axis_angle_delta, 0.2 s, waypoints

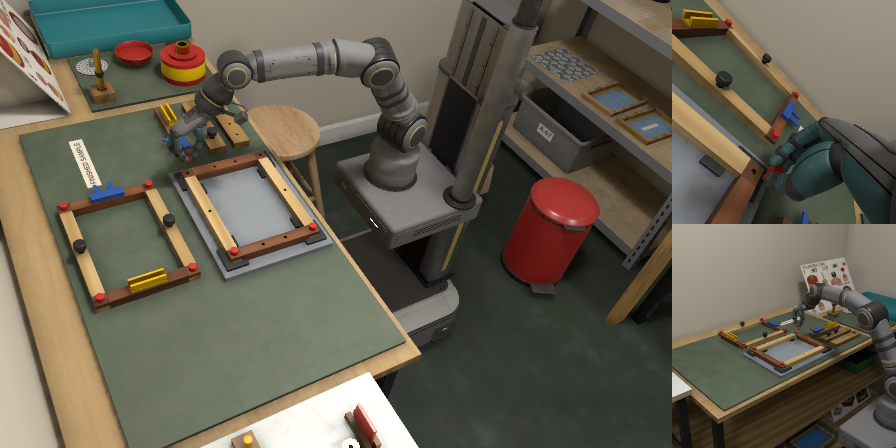R 609 -44 89, -1 0 -100, 100 -9 -1, 7, tips 13 29 104, 20 47 105, 5 51 105. Base. Camera 960 970 985, -43 -56 -71, -86 50 13

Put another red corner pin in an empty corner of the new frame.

position: 0.6 0.8 -0.9; rotation: 0.08 -0.02 1.00 1.3; gripper: 0.0; thumb: 0.0 1.2 -0.4; index: -0.1 -0.5 -0.2; middle: 0.0 -0.7 -0.3
base: 0.0 0.0 0.0
